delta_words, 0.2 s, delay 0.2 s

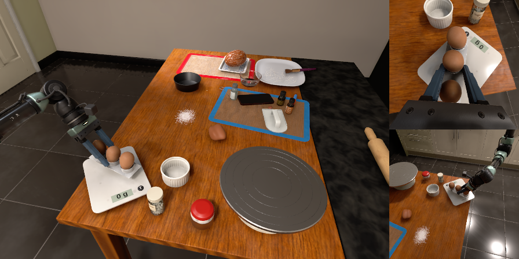R -260 542 511, 53 81 -24, -42 1 -91, 40. Camera 606, 0 64 77, 100 0 0

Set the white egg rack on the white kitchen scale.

R left 5 down 14 near 12 cw 2 close 5
